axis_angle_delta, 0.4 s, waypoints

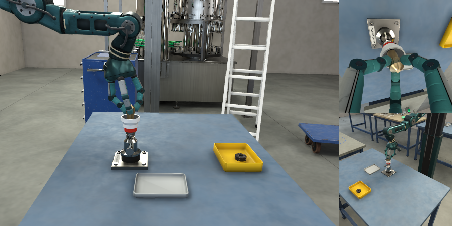R 652 -76 175, 24 -15 -96, 81 -51 29, 20, tips 0 -17 150, 16 9 151, -17 10 151. Base. Camera 646 -929 416, 14 95 -28, 99 -14 3

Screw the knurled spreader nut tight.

position: 0.0 -0.3 0.1; rotation: 0.02 -0.02 -1.00 52.3; gripper: 4.0; thumb: 0.0 3.8 -3.0; index: -4.4 -2.5 -4.8; middle: 4.6 -2.6 -5.0
base: -0.1 0.0 0.0
